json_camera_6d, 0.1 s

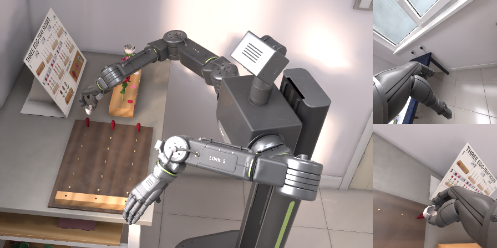R -374 -66 1988, -10 75 65, -90 -35 27, 18, tips 13 23 105, 20 54 105, 5 53 105, -8 33 50, -18 33 45. L -115 219 1345, -10 75 65, 80 -33 50, 81, tips 13 10 103, 18 -89 104, 3 -90 105, -11 -90 102, -24 -88 86. Base. Camera 1402, 10 -75 -65
{"right": {"position": [-0.374, -0.066, 1.988], "rotation": [-0.431, 0.554, -0.712, -0.896, -0.354, 0.268], "gripper": 0.018, "thumb": [0.013, 0.023, 0.105], "index": [0.020, 0.054, 0.105], "middle": [0.005, 0.053, 0.105], "ring": [-0.008, 0.033, 0.050], "little": [-0.018, 0.033, 0.045]}, "left": {"position": [-0.115, 0.219, 1.345], "rotation": [-0.593, -0.568, 0.571, 0.800, -0.330, 0.501], "gripper": 0.081, "thumb": [0.013, 0.010, 0.103], "index": [0.018, -0.089, 0.104], "middle": [0.003, -0.090, 0.105], "ring": [-0.011, -0.090, 0.102], "little": [-0.024, -0.088, 0.086]}, "base": [0.000, 0.000, 0.000]}

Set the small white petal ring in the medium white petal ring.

{"right": {"position": [-0.355, -0.134, 1.988], "rotation": [-0.376, 0.574, -0.727, -0.921, -0.316, 0.227], "gripper": 0.003, "thumb": [0.014, 0.032, 0.103], "index": [0.019, 0.049, 0.104], "middle": [0.005, 0.049, 0.104], "ring": [-0.008, 0.034, 0.049], "little": [-0.017, 0.033, 0.044]}, "left": {"position": [-0.115, 0.218, 1.345], "rotation": [-0.593, -0.568, 0.571, 0.800, -0.330, 0.502], "gripper": 0.081, "thumb": [0.013, 0.010, 0.103], "index": [0.018, -0.089, 0.104], "middle": [0.003, -0.090, 0.105], "ring": [-0.011, -0.090, 0.102], "little": [-0.024, -0.088, 0.086]}, "base": [0.000, 0.000, 0.000]}
